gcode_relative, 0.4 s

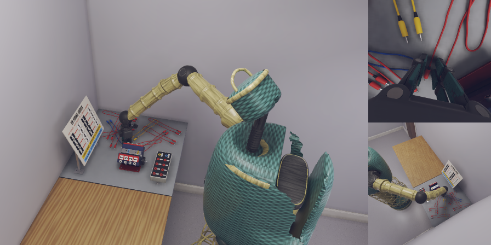R 820 -414 18, 0 1 -100, -73 69 0, 22. Base. Camera 56 934 1534, 21 -73 -65, -94 -34 8

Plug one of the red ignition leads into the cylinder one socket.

G91 G1 X0.1 Y-0.3 Z0.2 A0.0 B0.0 C0.0 S0.0
